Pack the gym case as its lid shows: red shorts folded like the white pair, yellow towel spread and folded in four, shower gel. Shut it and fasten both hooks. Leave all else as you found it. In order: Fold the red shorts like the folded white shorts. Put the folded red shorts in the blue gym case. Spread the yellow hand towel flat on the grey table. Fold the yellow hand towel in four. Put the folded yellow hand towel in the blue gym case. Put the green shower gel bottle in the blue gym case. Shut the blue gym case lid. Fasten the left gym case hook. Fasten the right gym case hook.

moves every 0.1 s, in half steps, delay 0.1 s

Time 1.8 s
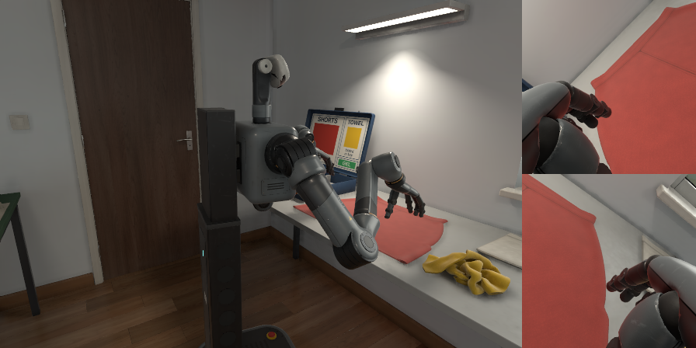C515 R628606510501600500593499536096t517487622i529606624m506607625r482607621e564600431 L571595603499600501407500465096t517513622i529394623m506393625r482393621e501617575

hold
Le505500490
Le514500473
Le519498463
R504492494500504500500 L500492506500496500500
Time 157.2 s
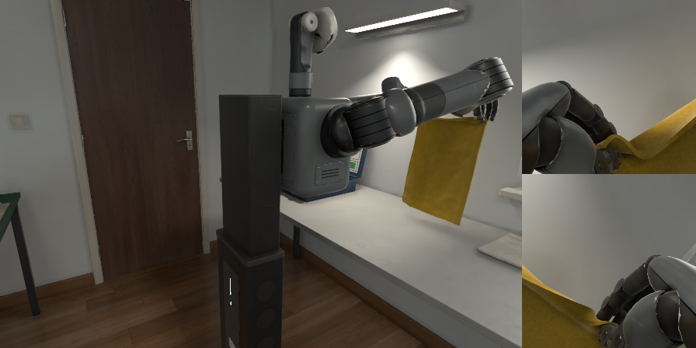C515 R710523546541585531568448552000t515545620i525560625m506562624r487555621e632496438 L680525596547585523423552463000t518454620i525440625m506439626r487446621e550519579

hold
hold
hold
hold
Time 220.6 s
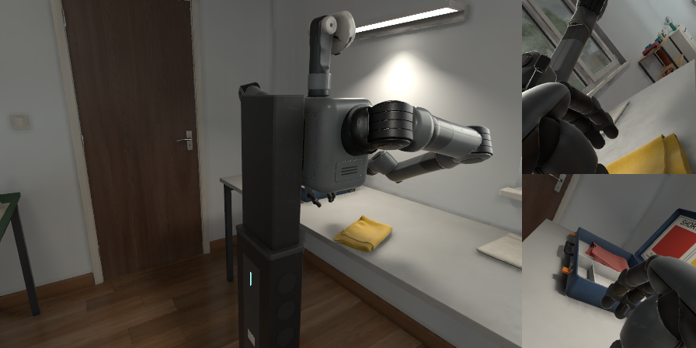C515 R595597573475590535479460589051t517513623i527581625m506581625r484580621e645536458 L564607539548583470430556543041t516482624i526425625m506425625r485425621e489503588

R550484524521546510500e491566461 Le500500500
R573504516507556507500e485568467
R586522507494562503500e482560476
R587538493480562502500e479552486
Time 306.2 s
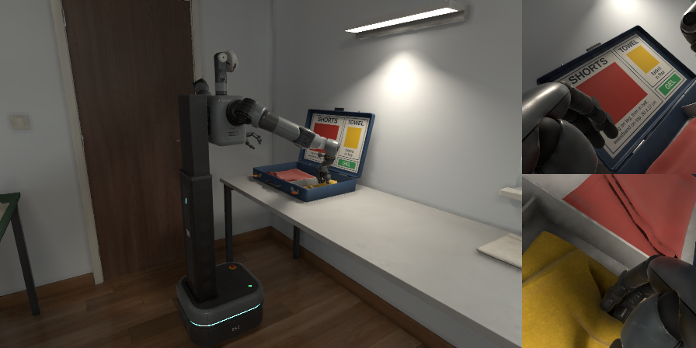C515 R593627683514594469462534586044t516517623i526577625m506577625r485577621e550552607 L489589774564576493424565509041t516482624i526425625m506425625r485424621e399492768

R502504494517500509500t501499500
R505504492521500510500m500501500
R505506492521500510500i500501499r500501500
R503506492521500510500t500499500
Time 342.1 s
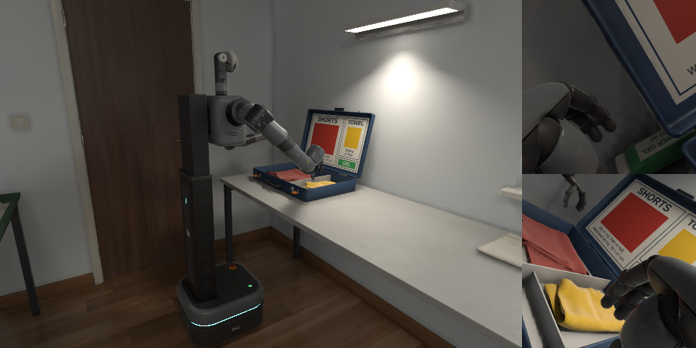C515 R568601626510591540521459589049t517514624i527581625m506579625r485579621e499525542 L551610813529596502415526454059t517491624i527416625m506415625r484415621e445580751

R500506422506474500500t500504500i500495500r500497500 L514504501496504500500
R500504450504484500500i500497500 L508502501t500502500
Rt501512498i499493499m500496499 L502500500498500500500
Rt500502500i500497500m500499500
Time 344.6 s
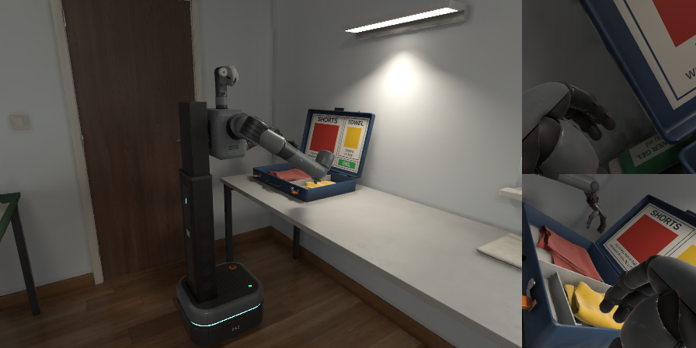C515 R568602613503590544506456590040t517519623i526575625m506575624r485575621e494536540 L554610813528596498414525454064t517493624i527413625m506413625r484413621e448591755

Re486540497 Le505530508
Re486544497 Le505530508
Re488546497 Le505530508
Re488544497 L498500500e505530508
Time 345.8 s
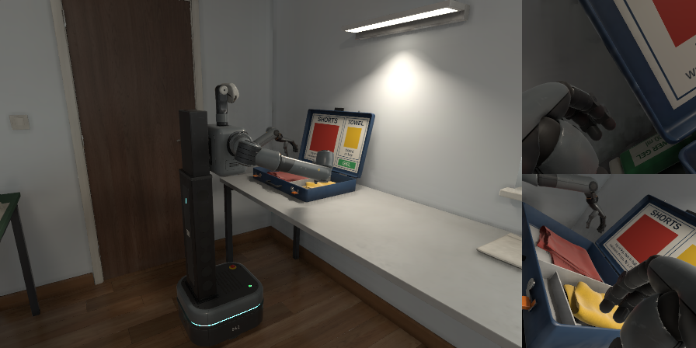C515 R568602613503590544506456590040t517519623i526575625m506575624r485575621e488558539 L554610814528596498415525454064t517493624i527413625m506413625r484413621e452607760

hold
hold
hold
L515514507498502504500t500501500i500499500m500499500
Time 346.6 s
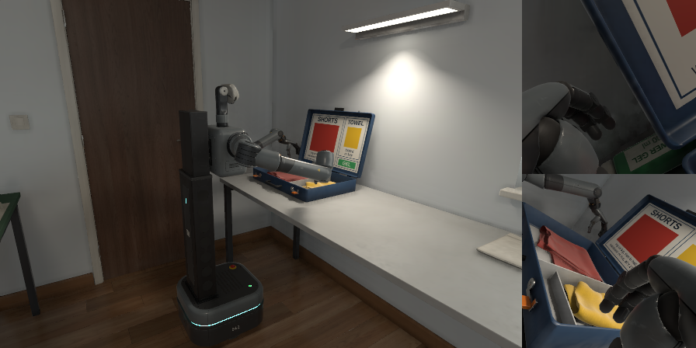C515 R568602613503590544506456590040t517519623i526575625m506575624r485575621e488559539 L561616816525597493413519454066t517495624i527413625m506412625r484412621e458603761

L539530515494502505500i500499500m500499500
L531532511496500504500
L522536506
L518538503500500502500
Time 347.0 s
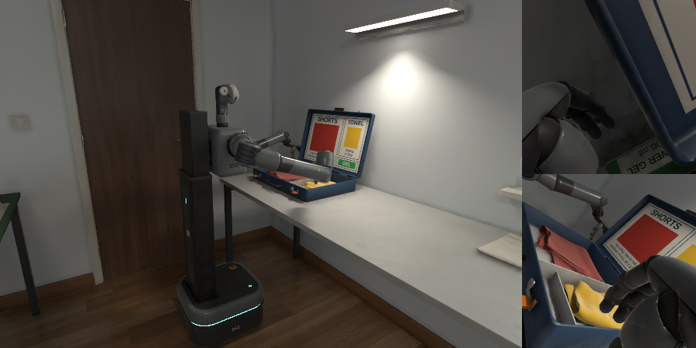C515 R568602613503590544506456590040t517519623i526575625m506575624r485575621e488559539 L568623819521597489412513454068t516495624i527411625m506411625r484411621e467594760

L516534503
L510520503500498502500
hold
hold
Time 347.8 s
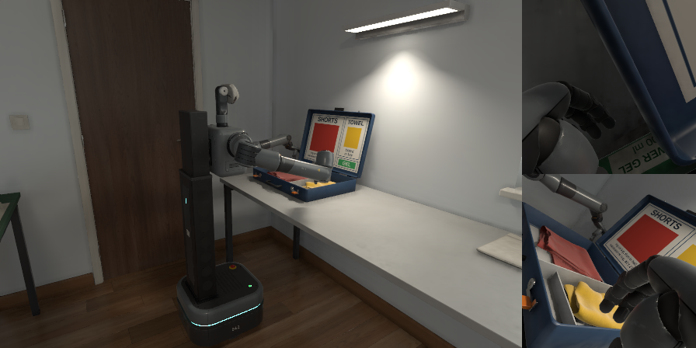C515 R568602613503590544506456590040t517519623i526575625m506575624r485575621e488559539 L571629819519597488412512453068t516495624i527411625m506411625r484411621e471591759

L500512500498502500500
L500510498
L500510498
L500512498
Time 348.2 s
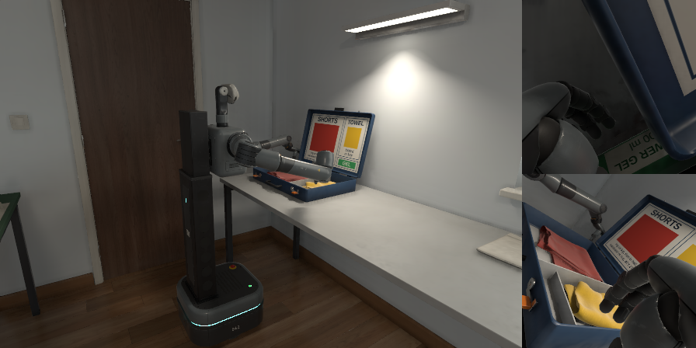C515 R568602613503590544506456590040t517519623i526575625m506575624r485575621e488559539 L571631819519597487412511454068t516495624i527411625m506411625r484411621e472590758

L500512500
L500512500
L500510500
L500510500500500502500
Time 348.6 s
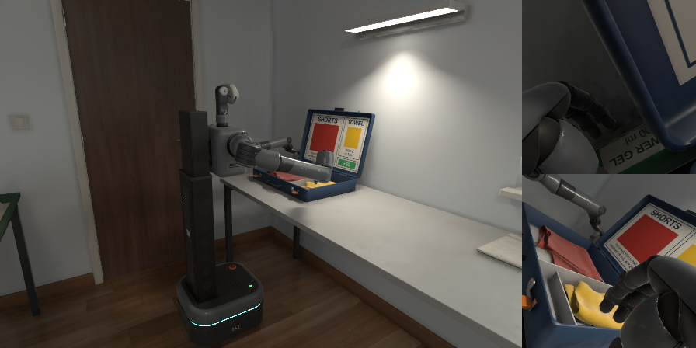C515 R568602613503590544506456590040t517519623i526575625m506575624r485575621e488559539 L571634819519597487412511454068t516495624i527411625m506411625r484411621e472591758

L500510500
L500510498
L500512498
L500510500
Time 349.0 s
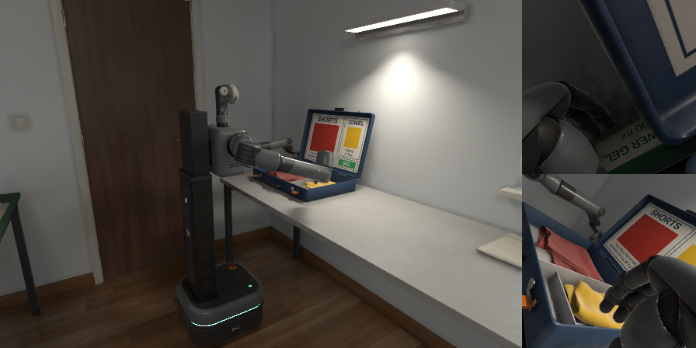C515 R568602613503590544506456590040t517519623i526575625m506575624r485575621e488559539 L571636819518597487412511454068t516495624i527411625m506411625r484411621e473590758

L500506500
hold
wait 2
Lt500495500i499506500m500505500r500505500
hold
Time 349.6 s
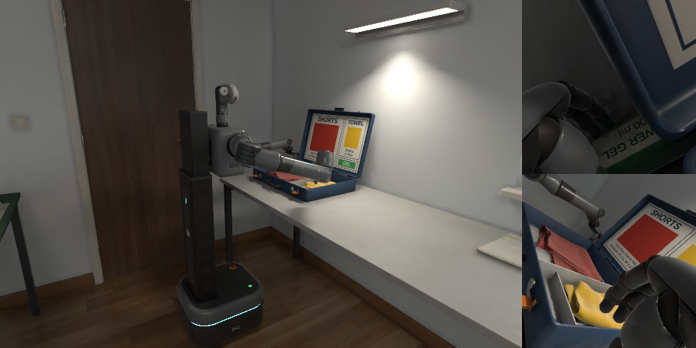C515 R568602613503590544506456590040t517519623i526575625m506575624r485575621e488559539 L571637819518597487412511454068t516495624i527411625m506411625r484411621e473591757

Lm500505500
Lt500496500i500505500m500505500r500505500
Lt500496500i500505500m500505500r500505500
Lt500496500i500505500m500505500r500505500
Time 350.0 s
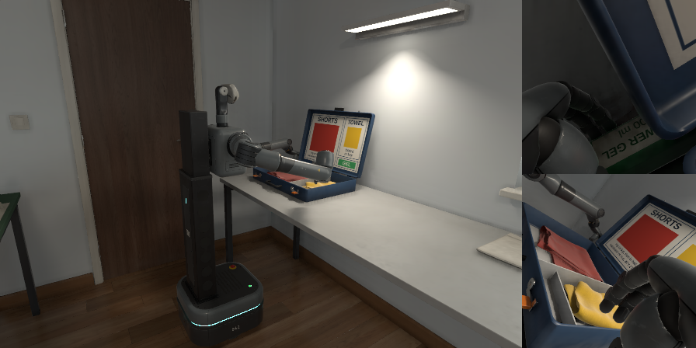C515 R568602613503590544506456590040t517519623i526575625m506575624r485575621e488559539 L571637819518597487412511454057t517490624i527417625m506417625r484416621e473591757

Lt500496500i500499500m500505500r500505500
Lt500496500i500498500m500505500r500505500
Lt500496500m500505500r500505500
Lt500496500i500504500m500501500r500504500
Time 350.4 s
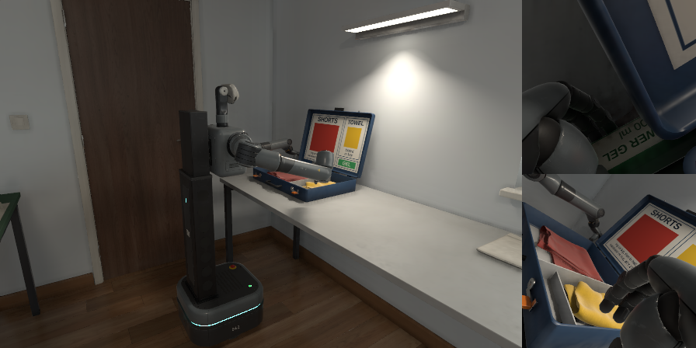C515 R568602613503590544506456590040t517519623i526575625m506575624r485575621e488559539 L571637819518597487412511454049t517486624i527419625m506422625r485422621e473591757

Lt501484498i499510499m500504499r500502499
Lt502473495i499516498m500506498r500504499
Lt502471493i499515497m500508497
Lt502470492i499516497m500510497
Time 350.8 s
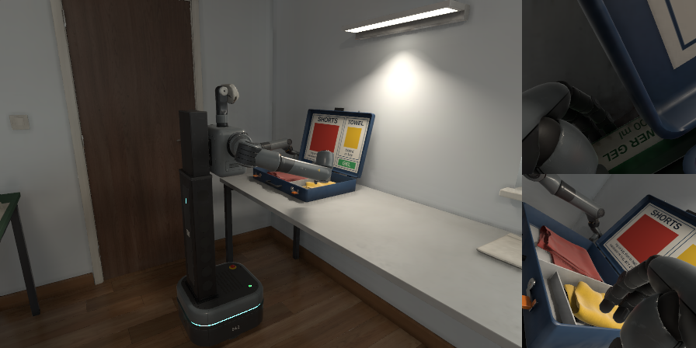C515 R568602613503590544506456590040t517519623i526575625m506575624r485575621e488559539 L571637819518597487412510454044t517484623i526423624m506423624r485424621e473591757

hold
Lt502471493i499516497
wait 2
L500494502
L498488504500498498500
L498484504
L496484506500500498500
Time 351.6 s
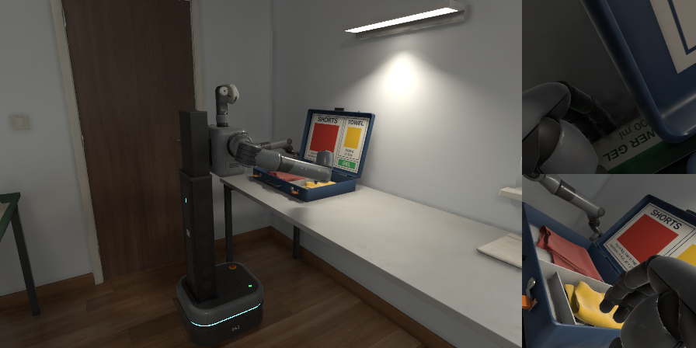C515 R568602613503590544506456590040t517519623i526575625m506575624r485575621e488559539 L571636819519597487412511453045t517484623i526423624m506423624r485424621e472591758

L491486515502500496500
L484490527502500494500
L479494532503500492500
L479494532503500492500
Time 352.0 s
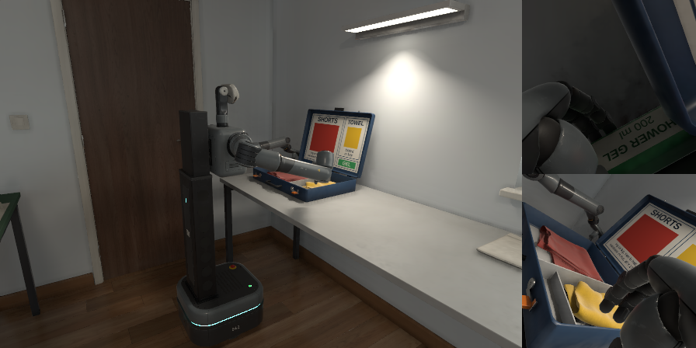C515 R568602613503590544506456590040t517519623i526575625m506575624r485575621e488559539 L568634824523597489413515454045t516484623i526423624m506423624r485424621e470591760

L479496532502500494500
L479494530502500494500
L479494530502500494500
L479494532502500494500
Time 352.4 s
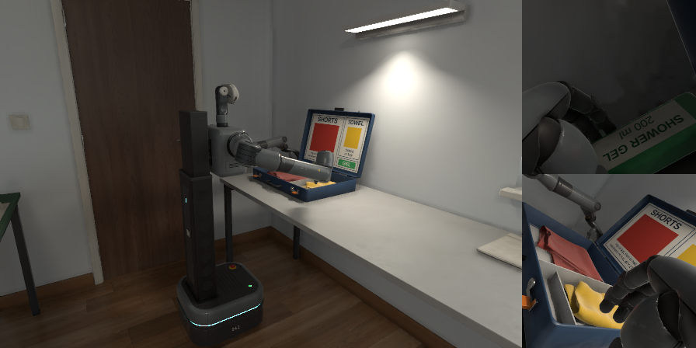C515 R568602613503590544506456590040t517519623i526575625m506575624r485575621e488559539 L564633831527596491413520454045t516484623i526423624m506423624r485424621e468590762

L479494532503500492500
L480492526503500492500
L477482512502500496500
L472470496502500498500
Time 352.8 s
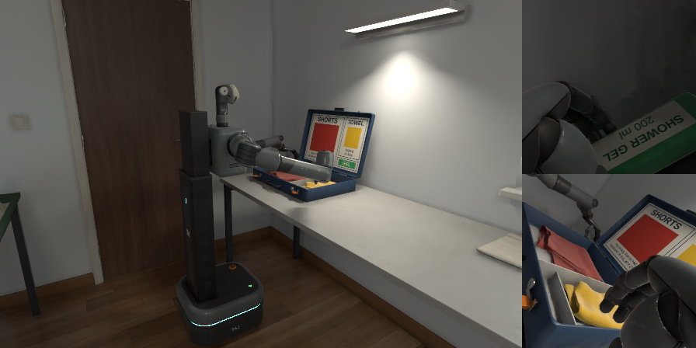C515 R568602614503590544506456590040t517519623i526575625m506575624r485575621e488559539 L559631837531595493414525455044t516484623i526423624m506423624r485424621e465591764

L471466488
L469464485500500498500
L471464486500500496500
L473468486
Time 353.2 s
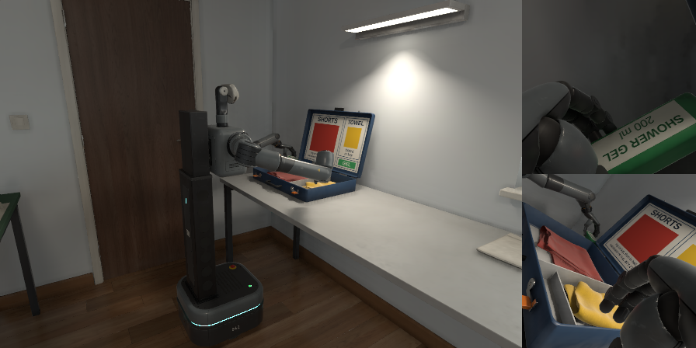C515 R568602613503590544506456590040t517519623i526575625m506575624r485575621e488559539 L554625834532595494415526455044t516484623i526423624m506423624r485424621e457598764

L483480491500500498500
hold
hold
hold
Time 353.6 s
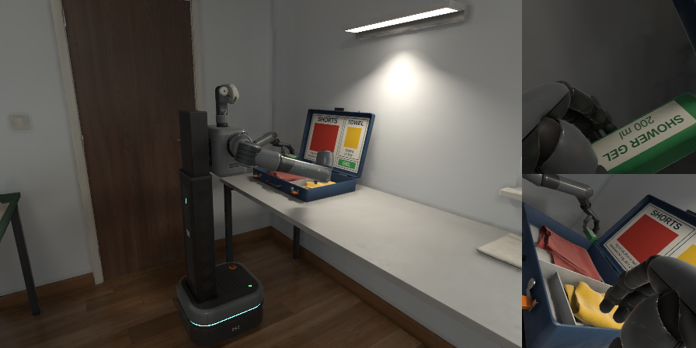C515 R568602613503590544506456590040t517519623i526575625m506575624r485575621e488559539 L551621833533594495415528455044t516484623i526423624m506423624r485424621e453602764

hold
R498500500 L500494500
Re500494500 L500488500e500488502
Re500488500 L500484500e498482502
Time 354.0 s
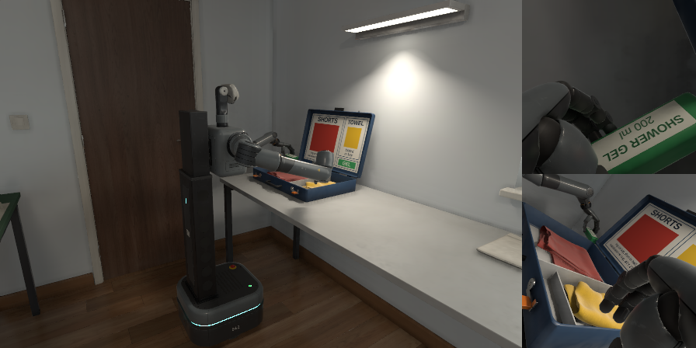C515 R568602614503590544506456590040t517519623i526575625m506575624r485575621e488559539 L551621833533594495415528455044t516484623i526423624m506423624r485424621e453601764

Re502482500 L498480500e500478500
Re502480500 L498476500e500476500
R500502498e504476500 L500468500e500472502
Re504474500 L500466500e500468500
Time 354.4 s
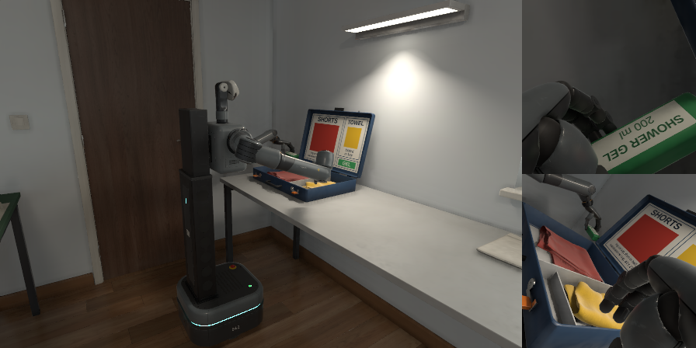C515 R568602614503590544506456590040t517519623i526575625m506575624r485575621e489555539 L551616833533594495415528455044t516484623i526423624m506423624r485424621e453597764

Re504472500 L498462500e500462500
R498500500e506468500 L498458498e500460500
Re506468500 L498458498e500458500
Re506468500 L500456500t504470493m500510498e500456500
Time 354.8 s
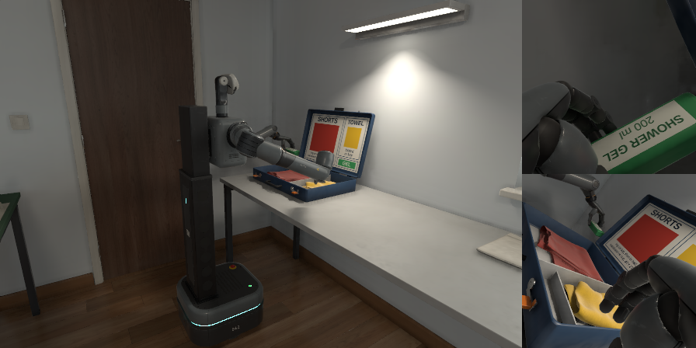C515 R568602614503590544506456590040t517519623i526575625m506575624r485575621e491548540 L551607833533594495415528455044t516484623i526423624m506423624r485424621e453587764

Re508468501 L500456500e502456500
R500500498e508468503 L500456500e500458500
Re508470503 L500456498e500458502
Re508472503 L498458500e500458500
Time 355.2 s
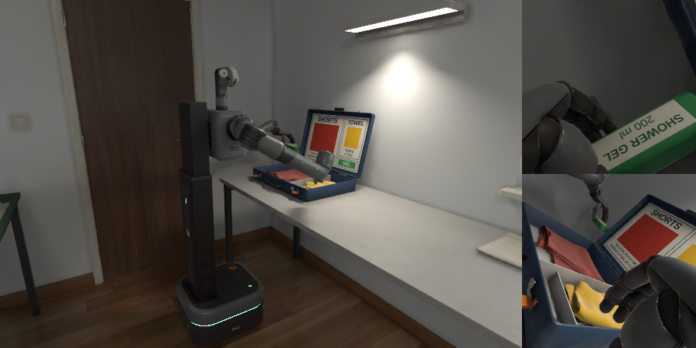C515 R568602614503590544506456590040t517519623i526575625m506575624r485575621e492542540 L551599833533594495415528455044t517484624i526423624m506424625r485424621e453580765

Re508474503 L498462500e500462500
Re506478502 L500466500e500466500
Re504482502 L500468500e500470502
R498498498e504484500 L500470500e500474500
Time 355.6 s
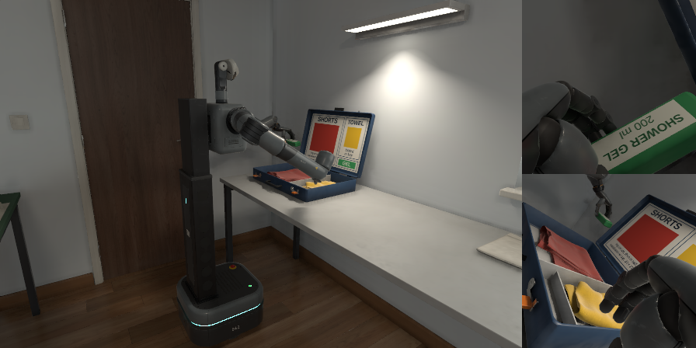C515 R568602614503590544506456590040t517519623i526575625m506575624r485575621e494536541 L551590833533594495415528455044t517484624i526423624m506424625r485424621e453570765

Re502486500 L498476500e500480500
L498482498e500486500
R500496500 L498488498e500492500
R500498500
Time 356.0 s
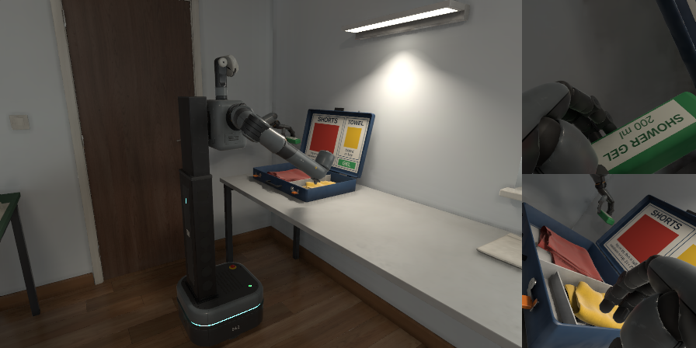C515 R568602613503590544506456590040t517519623i526575625m506575624r485575621e495534541 L551587833533594495415528455044t517484624i526423624m506424625r485424621e453567765

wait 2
L500496500
Lt502470493
L496498496
L482502470500500502500
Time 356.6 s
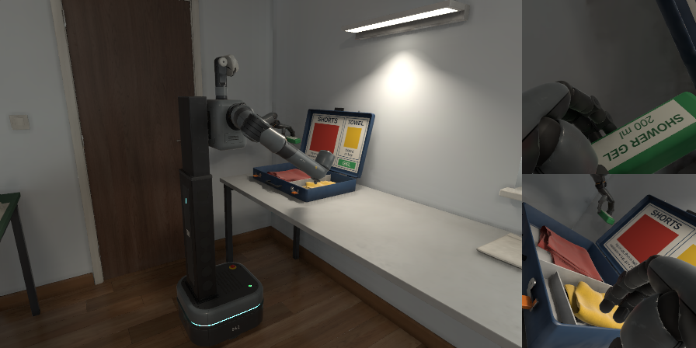C515 R568602614503590544506456590040t517519623i526575625m506575624r485575621e495534541 L551587833533594495415528455044t517484624i526423624m506424625r485424621e452567764

L469504443
L462504431500498504500
L460504428500498504500
L460506428
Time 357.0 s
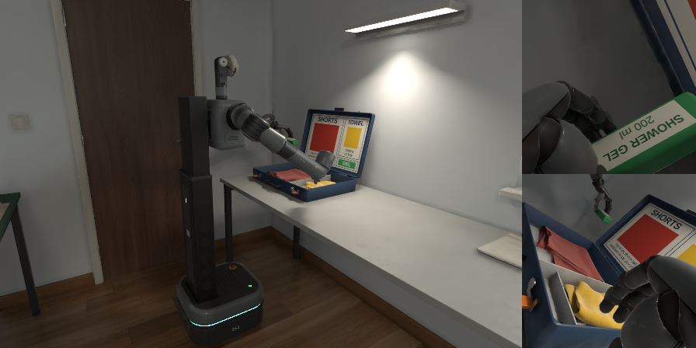C515 R568602614503590544506456590040t517519623i526575625m506575624r485575621e495534541 L545588821531595496415526454044t517484624i526423624m506424625r485424621e442578759

L466508429500500504500
L481508420500498506500
L495508409500498506500
L504508406499498508500
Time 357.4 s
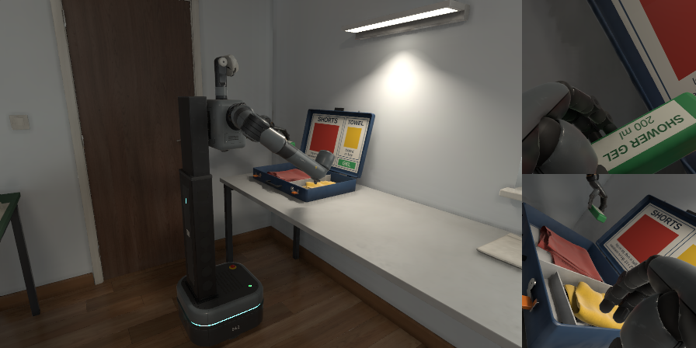C515 R568602614503590544506456590040t517519623i526575625m506575624r485575621e495534541 L539589807529596496415524453044t517484624i526423624m506424625r485424621e435585754

L506508404501498508500
L506508404501500506500
L504508406500500506500
L504508406499498508500
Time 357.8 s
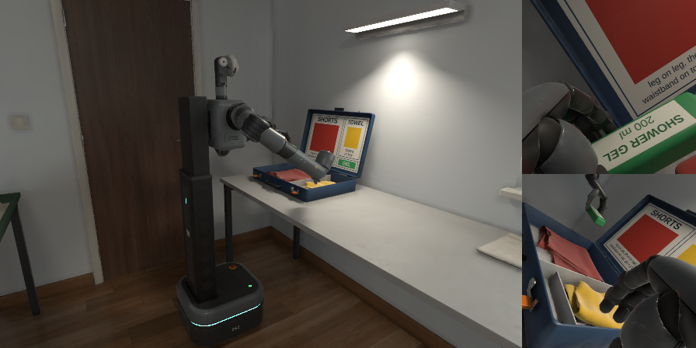C515 R568602613503590544506456590040t517519623i526575625m506575624r485575621e495534541 L540592783524597498414520453044t517484624i526423624m506424625r485424621e433591745

L504508406499498508500
L506506406500500506500
L504508406499500508500
L502508406501498510500
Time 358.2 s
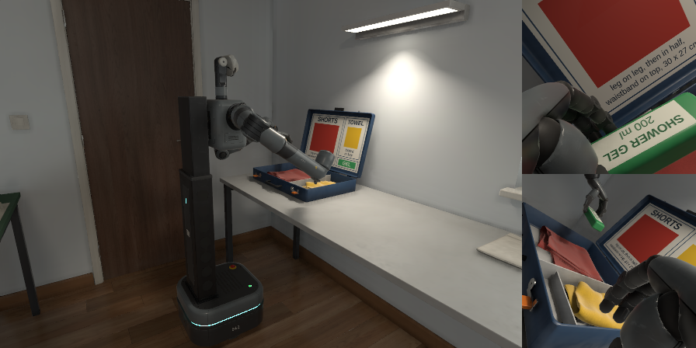C515 R568602613503590544506456590040t517519623i526575625m506575624r485575621e495534541 L541593765520598499414517452044t517484624i526423624m506424625r485424621e434594740

L502508404501498510500
L504508404499498510500
L504508402499498512500
L504508404501500512500e525500484
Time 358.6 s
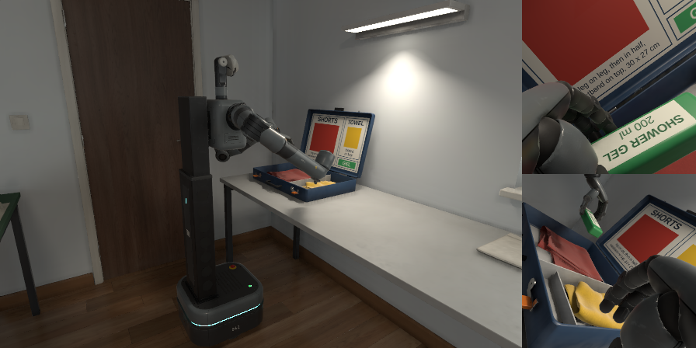C515 R568602613503590544506456590040t517519623i526575625m506575624r485575621e495534541 L541596742512599500414510450044t517484624i526423624m506424625r485424621e439596731

L502508404501500510500e526494498
L502508404501498510500e534490505
L502508404499498512500e542486505
L504508404499500512500e549478512
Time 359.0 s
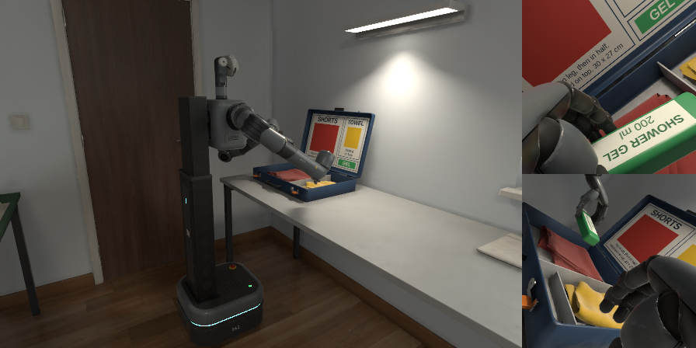C515 R568602613503590544506456590040t517519623i526575625m506575624r485575621e495534541 L541598720503600501414504449044t517484624i526423624m506424625r485424621e446594732

L504508402501500512500e557472517
L502508404501500512500e563466515
L504508406499500510500e566462507
L509508416499500512500e568460500
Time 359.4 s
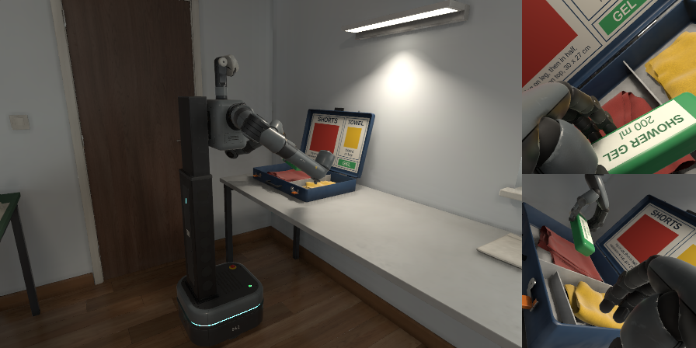C515 R568602613503590544506456590040t517519623i526575625m506575624r485575621e495534541 L542600702496600502414497448044t517484624i526423624m506424625r485424621e456590734

L514506427499500512500e567460492
L518506431499500512500e563458485
L518508431499500512500e562456479
L518508431499500512500e560454475
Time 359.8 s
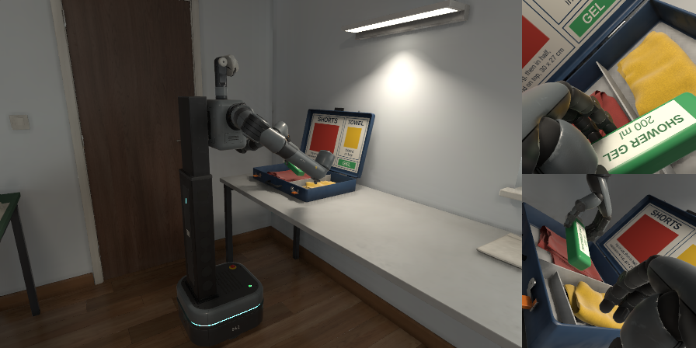C515 R568602613503590544506456590040t517519623i526575625m506575624r485575621e495534541 L544602685487599503415490448044t517484624i526423624m506424625r485424621e470581732

L518506431499500512500e557452471
L518506431499500510500e553450464
L517506437499500510500e547452464
L511504463e528470478
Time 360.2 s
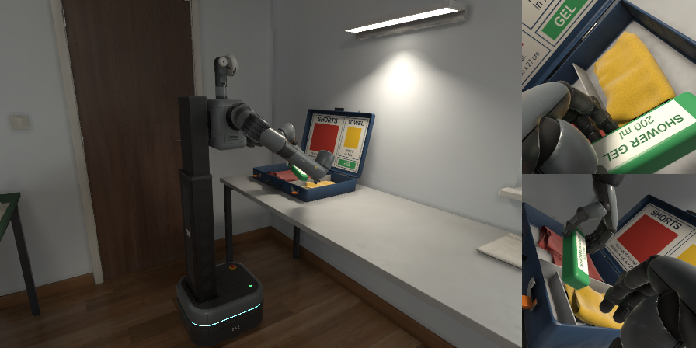C515 R568602613503590544506456590040t517519623i526575625m506575624r485575621e495534541 L548604669478597503417483448044t517484624i526423624m506424625r485424621e483570726

L503500488e508490495
hold
hold
hold
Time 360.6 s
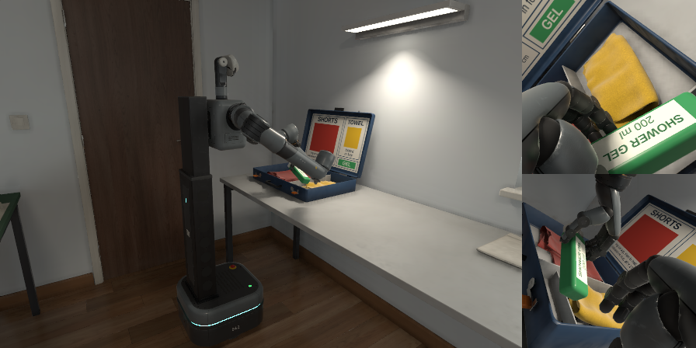C515 R568602613503590544506456590040t517519623i526575625m506575624r485575621e495534541 L549605664475597503417480448044t517484624i526423624m506424625r485424621e487566722

hold
L500500498500498502500
L500504498500496504500
L502508498500496504500e504494494
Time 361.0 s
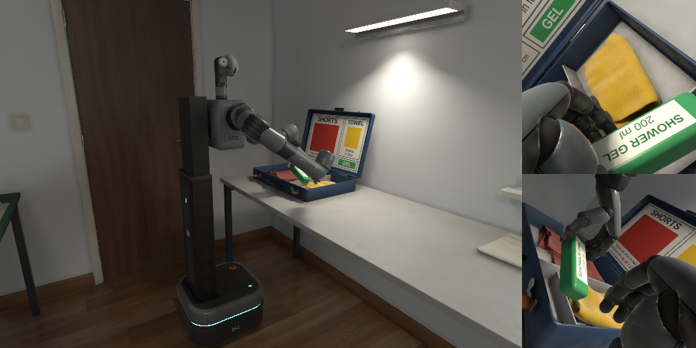C515 R568602613503590544506456590040t517519623i526575625m506575624r485575621e495534541 L549605664475597502418480447044t517484624i526423624m506424625r485424621e486566722

L502510500500496504500e506492495
L502510498500496504500e507492493
L502510498500496506500e507494491
L502508498501496506500e507494491
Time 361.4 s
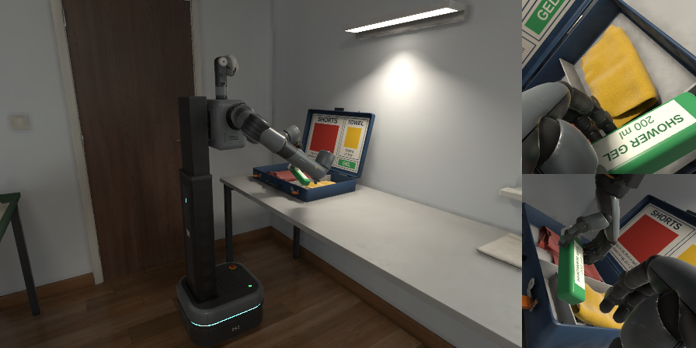C515 R568602613503590544506456590040t517519623i526575625m506575624r485575621e495534541 L550608664471596501420476444044t517484624i526423624m506424625r485424621e488565720

L502508498502496504500e505494490
L500508498500496504500e505494492
L500510498500496504500e504494494
L500510498e504496496
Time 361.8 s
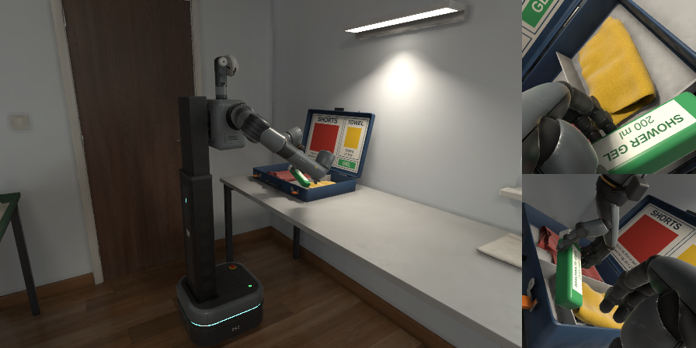C515 R568602613503590544506456590040t517519623i526575625m506575624r485575621e495534541 L550609664467594501423474442044t517484624i526423624m506424625r485424621e489564719

L500508498e502496500
L500508500e502494504
L500510502e504494504
L500510502e504496504
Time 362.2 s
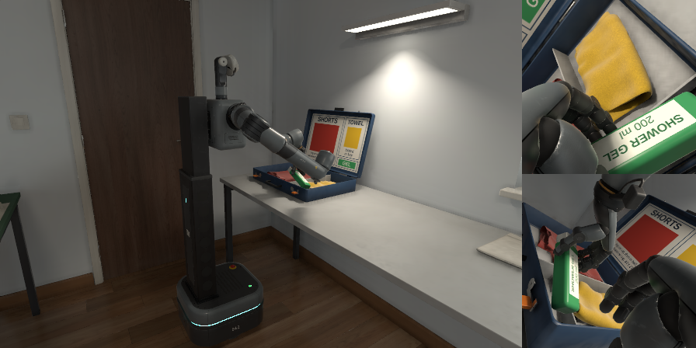C515 R568602613503590544506456590040t517519623i526575625m506575624r485575621e495534541 L550612663466594501424473441044t517484624i526423624m506424625r485424621e489562719

L500510500e502496502
L500508500e502494502
L500510500e504494502
L500510500e504494502
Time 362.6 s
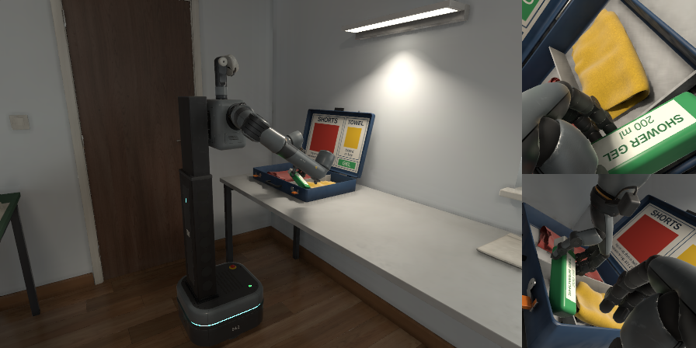C515 R568602613503590544506456590040t517519623i526575625m506575624r485575621e495534541 L550615663466594501424473441044t517484624i526423624m506424625r485424621e490561719

L500508500e502496502
L500508500e502496502
L500510500e504494502
L500510500e504492502
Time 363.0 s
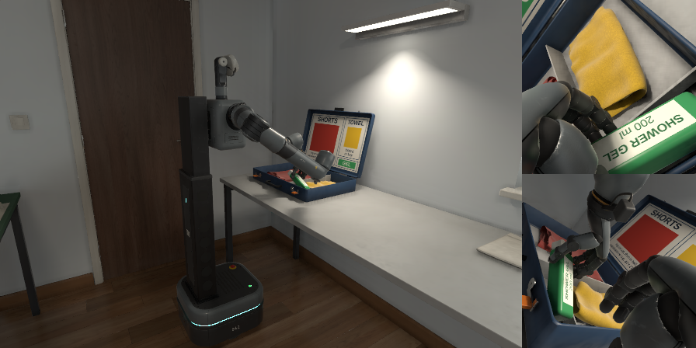C515 R568602613503590544506456590040t517519623i526575625m506575624r485575621e495534541 L550617663466594501424473441044t517484624i526423624m506424625r485424621e490560719

L500508500e504492502
L498510500e504490502
L500510500e504490502
L500508502e506488502
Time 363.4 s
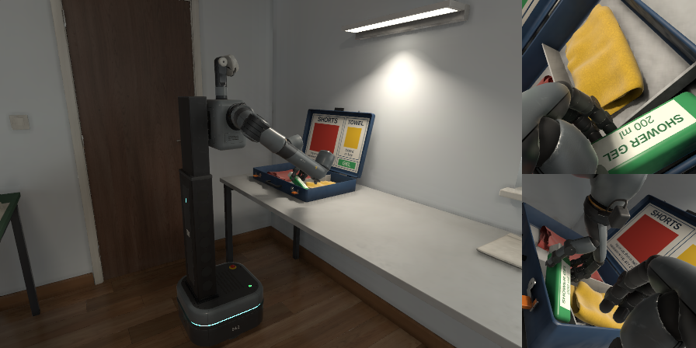C515 R568602613503590544506456590040t517519623i526575625m506575624r485575621e495534541 L550620663466594501424473441044t517484624i526423624m506424625r485424621e491559720

L500508500e506490502
L500508500e506490500
L500510500e506490499
L500508500e504488502
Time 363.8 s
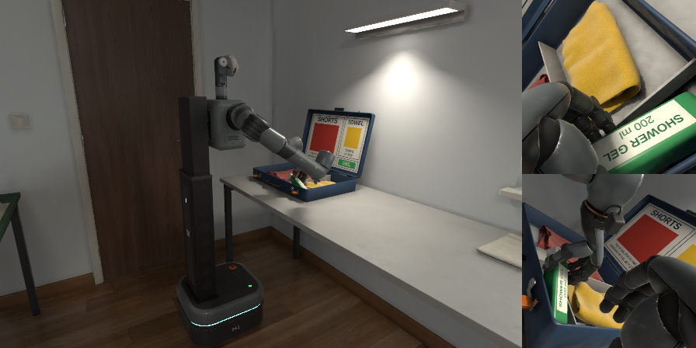C515 R568602613503590544506456590040t517519623i526575625m506575624r485575621e495534541 L550622663466594501424473441044t517484624i526423624m506424625r485424621e492556720

L498510500e504488502
L500498500e500502500
hold
hold
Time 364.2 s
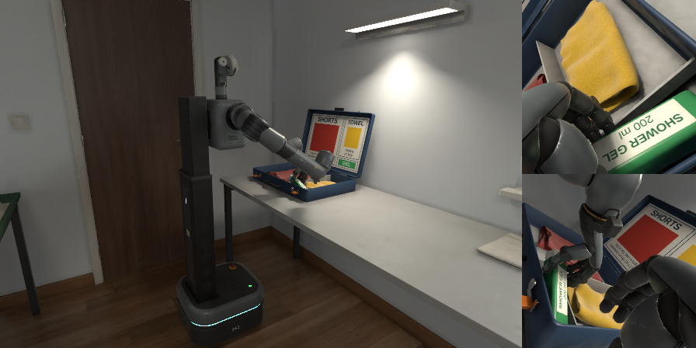C515 R568602613503590544506456590040t517519623i526575625m506575624r485575621e495534541 L550623663466594501424473441044t516484624i526423624m506423625r485424621e493555720

hold
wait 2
L498500500t502474494i500513498m500508498r499503500
Lt501489498i500506499m500504499r500501500
Lt500501500i500499500m500499500r500499500e504488500
